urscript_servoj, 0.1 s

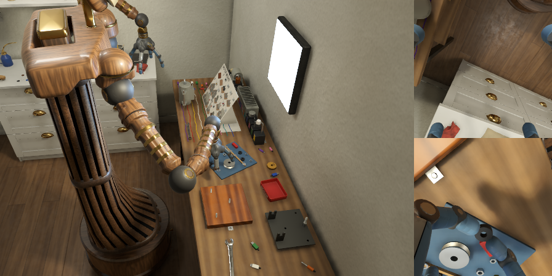R joints 71 62 -111 123 54 -89 -32, 502 -263 892, 2 0 -100, 0 100 0, 19, tips 0 -20 162, 121 0 174, 0 19 162, -122 0 174. L joints 107 123 -111 139 100 -52 83, 329 528 1127, 0 0 -100, -49 -87 0, 195, tips 0 110 179, 110 0 179, 0 -110 179, -110 0 179. Torso joints 448. Base. Camera 18 -1461 2166, 27 72 -64, 94 -33 2
servoj([1.2307, 1.0810, -1.9357, 2.1454, 0.9502, -1.5520, -0.5627]) # right
rq_move(230) # right
set_thumb([0.000, -0.020, 0.162]) # right
set_index([0.121, 0.000, 0.174]) # right
set_middle([0.000, 0.019, 0.162]) # right
set_ring([-0.122, 0.000, 0.174]) # right
servoj([1.8657, 2.1542, -1.9441, 2.4274, 1.7420, -0.9045, 1.4523]) # left
rq_move(0) # left
set_thumb([0.000, 0.110, 0.179]) # left
set_index([0.110, 0.000, 0.179]) # left
set_middle([0.000, -0.110, 0.179]) # left
set_ring([-0.110, 0.000, 0.179]) # left
set_torso([0.448])
set_base([0.000, 0.000, 0.0000])

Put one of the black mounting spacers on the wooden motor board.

servoj([1.3353, 1.1529, -1.9759, 2.1726, 0.9860, -1.4998, -0.7321]) # right
rq_move(249) # right
set_thumb([0.000, -0.017, 0.161]) # right
set_middle([0.000, 0.016, 0.160]) # right
set_ring([-0.121, 0.000, 0.174]) # right
servoj([1.8643, 2.1549, -1.9437, 2.4269, 1.7424, -0.9053, 1.4532]) # left
